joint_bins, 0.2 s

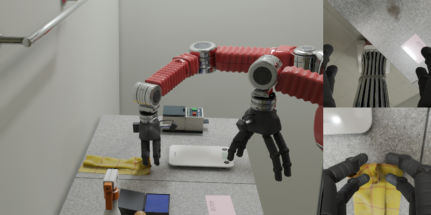R joints 88 69 -95 85 89 -89 -27, 471 -509 911, -15 -4 -99, 71 69 -14, 26, tips 18 -21 146, 18 21 147, -18 21 146, -18 -20 146. L joints 99 6 -80 70 -88 102 -25, 549 -26 1089, 0 0 -100, 0 -100 0, 126, tips 18 74 147, 18 -74 147, -18 -74 147, -18 74 147. Torso joints 450. Camera 1556 706 1656, -64 -69 -33, -74 67 2

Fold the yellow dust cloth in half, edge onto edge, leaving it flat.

128 128 128 127 128 128 128 50 128 128 128 128 127 128 128 128 128 128 128 128 128 128 128 128 128 128 128 255 128 128 128 128 128 128 128 128 128 128 128 128 128
